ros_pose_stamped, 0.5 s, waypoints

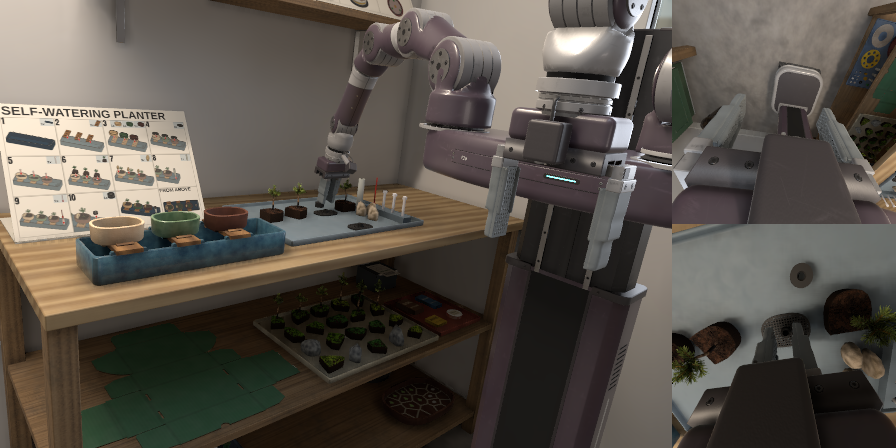R -83 -704 51, 0 -20 -98, -100 0 0, 23. L 377 167 252, 0 0 -100, 0 -100 0, 94. Base. Camera 850 383 380, -65 -71 -27, -76 65 10
right_pose: {position: {x: -0.0829, y: -0.7035, z: 0.0507}, orientation: {x: 0.702, y: -0.705, z: 0.073, w: 0.072}}
right_gripper: {position: 0.0228}
left_pose: {position: {x: 0.3773, y: 0.1668, z: 0.2517}, orientation: {x: -1.000, y: 0.000, z: 0.000, w: 0.001}}
left_gripper: {position: 0.0940}
base: {forward: 0.0000, left: 0.0000, turn_left: 0.000}

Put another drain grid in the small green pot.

right_pose: {position: {x: -0.0829, y: -0.7035, z: 0.0247}, orientation: {x: 0.708, y: -0.699, z: 0.075, w: 0.072}}
left_pose: {position: {x: 0.3778, y: 0.1666, z: 0.2515}, orientation: {x: -1.000, y: 0.000, z: 0.000, w: 0.000}}
base: {forward: 0.0000, left: 0.0005, turn_left: 0.000}
